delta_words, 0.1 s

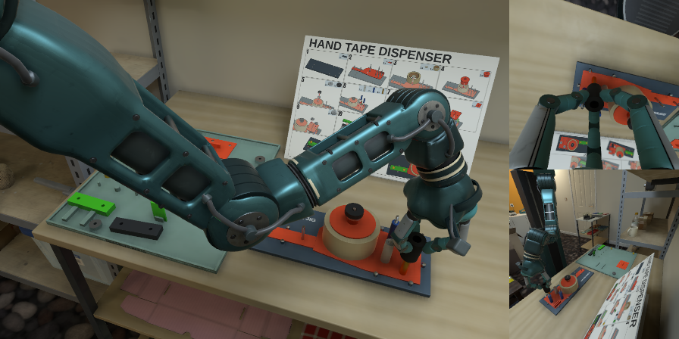R 263 506 432, -1 99 11, -82 -7 57, 22, tips 0 -18 152, 17 10 152, -18 11 152. Base. Camera 614, -1 63 78, 100 1 0

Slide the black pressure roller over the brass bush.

R down 3 away 3 tipnear 5 close 15t500517491i477490487m524486485 B500500500
